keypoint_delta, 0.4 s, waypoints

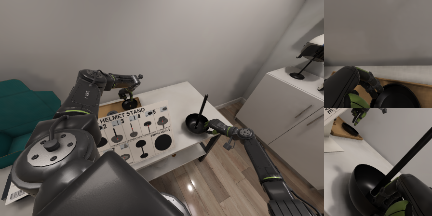R 276 625 396, -23 93 29, -56 -37 74, 0, tips 14 38 124, 23 51 124, 6 52 126, -10 43 56, -22 41 51. L -259 597 660, 0 100 0, 90 0 -43, 39, tips 15 -20 125, 24 -75 126, 6 -72 126, -10 -40 66, -21 -39 60. Base. Head 37 46. Camera 675, 0 73 69, 100 0 0

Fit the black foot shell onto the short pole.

R499499500504502496499499503t501510497i499493497m500495497r500500500l501499501 L500500500551500474448500524t500555483i497447483m498447486r497416541l489425533 B500500500
